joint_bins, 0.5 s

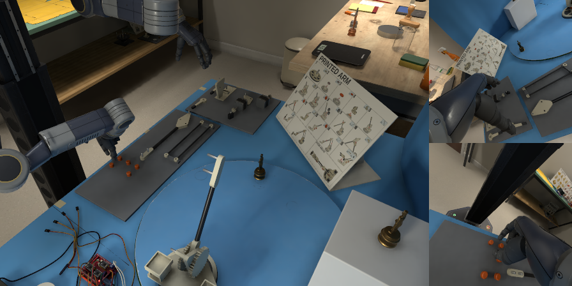R joints 22 45 -95 92 -100 88 87, 239 2 72, 4 1 -100, -96 27 -3, 12, tips 15 28 125, 15 66 126, 7 44 74, -10 40 66, -22 39 60. L joints -4 91 100 127 -53 -102 -122, 316 393 251, 0 0 -100, -100 0 0, 96, tips 15 12 123, 21 -106 124, 4 -106 125, -13 -107 122, -28 -104 102. Torso joints 623. Base. Camera 947 -541 816, -38 66 -65, 87 49 -1

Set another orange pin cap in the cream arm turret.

122 123 126 118 130 125 122 34 128 128 128 128 128 128 128 128 128 128 128 128 128 128 128 128 128 128 128 128 128 128 255 128 128 128 128 128 128 128 128 128 128 128 128 128 128 128 128 128 128 128
